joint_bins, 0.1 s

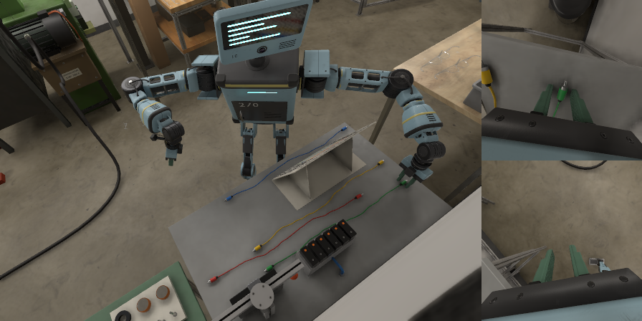R joints 129 74 -114 129 -105 96 -46, 379 -405 111, 7 -34 -94, -98 -18 0, 30. L joints 96 91 -95 76 105 -67 109, 366 663 14, 11 -13 -99, 79 62 0, 34. Torso joints 451. Base. Camera 1061 126 1119, -56 -16 -81, -13 99 -10

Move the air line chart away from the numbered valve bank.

128 128 128 128 128 128 128 70 128 128 129 128 128 127 128 79 128 128 128 128
